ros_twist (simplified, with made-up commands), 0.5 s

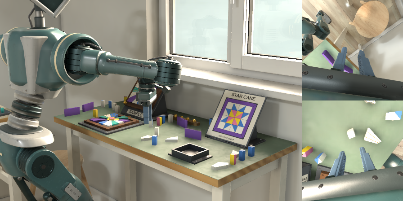R 357 -229 67, -1 0 -100, -84 -55 0, 35. L 289 398 155, 0 -1 -100, 80 60 -1, 28. Base. Camera -763 -1481 572, 65 72 -25, 74 -68 -2

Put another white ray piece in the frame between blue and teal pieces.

right_twist: {linear: {x: 0.017, y: -0.215, z: -0.015}, angular: {x: 0.00, y: 0.00, z: 0.71}}
right_gripper: {position: 0.035}
left_twist: {linear: {x: 0.000, y: 0.000, z: 0.000}, angular: {x: 0.00, y: 0.00, z: 0.00}}
left_gripper: {position: 0.028}
cmd_vel: {linear: {x: 0.000, y: 0.000}, angular: {z: 0.000}}
